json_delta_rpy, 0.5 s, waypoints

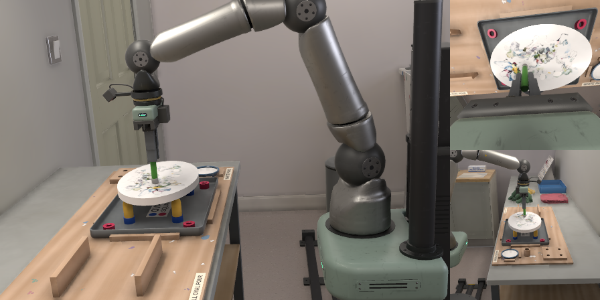R 516 70 981, 0 0 -100, -1 -100 0, 13. Base. Camera 226 1272 1317, 10 -96 -26, -99 -8 -7

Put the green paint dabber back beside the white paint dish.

{"arm": {"position": {"x": -5.2, "y": -2.6, "z": -2.0}, "rotation": {"roll": 0.2, "pitch": 0.0, "yaw": 0.1}, "grip": 0.00}}
